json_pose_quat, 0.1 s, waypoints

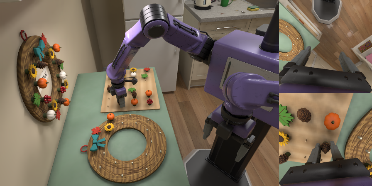R 359 -508 36, 0 0 -100, 29 96 0, 34. L 383 54 253, 0 0 -100, 0 100 0, 94. Base. Camera 769 146 738, -49 -59 -64, -74 67 -5
{"right": {"position": [0.359, -0.508, 0.036], "rotation": [0.001, -0.146, -0.989, 0.002], "gripper": 0.034}, "left": {"position": [0.383, 0.054, 0.253], "rotation": [0.000, -0.001, 1.000, 0.000], "gripper": 0.094}, "base": [0.000, 0.000, 0.000]}

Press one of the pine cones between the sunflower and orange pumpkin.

{"right": {"position": [0.359, -0.508, 0.051], "rotation": [0.002, -0.141, -0.990, 0.001], "gripper": 0.000}, "left": {"position": [0.382, 0.055, 0.253]}, "base": [0.000, 0.000, 0.001]}
